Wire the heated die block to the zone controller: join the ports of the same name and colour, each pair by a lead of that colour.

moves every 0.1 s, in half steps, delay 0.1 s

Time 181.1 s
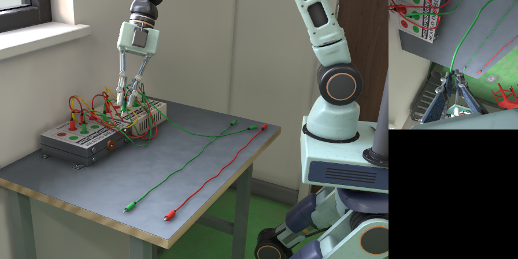C524 R456600538482590461596525514010e551509556

R456498569531482503500
R457498567533484504500
R457498567533484504500
R457500567530482505500
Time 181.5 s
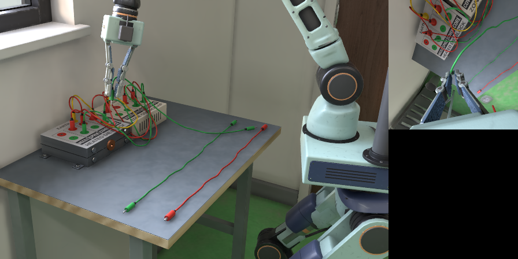C524 R446599553484597482592522533010e543515555

R456504569530482505500
R459512566533482504500
R462524558533482504500
R469544548531482503500
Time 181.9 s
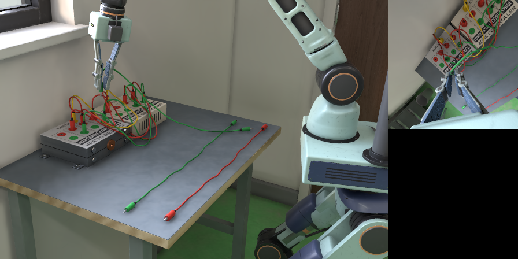C524 R437600568482598502586514549010e535520555

R475560537530484505500
R483574521528486505500
R491576507525486503500
R497566501516492502500
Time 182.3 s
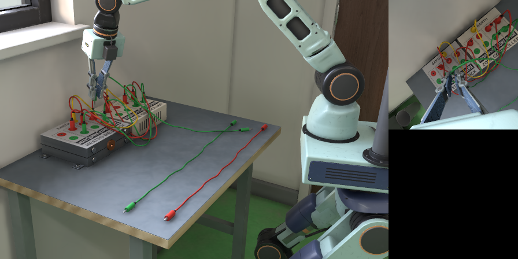C524 R431614577478595524578503563010e529525549

R500550500507496503500
R500532500
R500520500
R500512500
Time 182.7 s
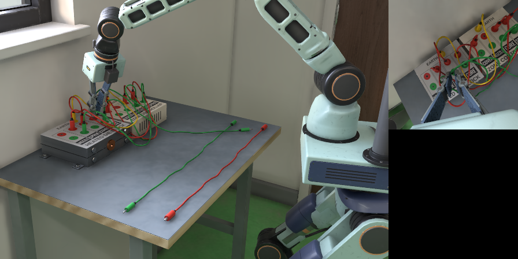C524 R430624577476593528576500565010e528527547

hold
R500502500
hold
hold
R500508500504500501500
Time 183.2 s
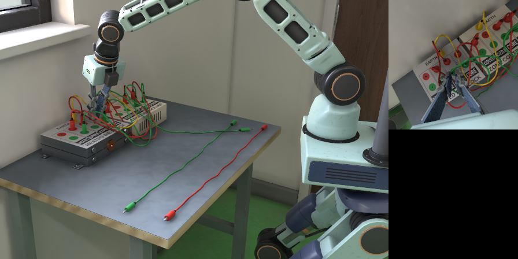C524 R430625577476593528576500565010e528527547

R502516501507500503500
R502518501
R499514502
R499516502
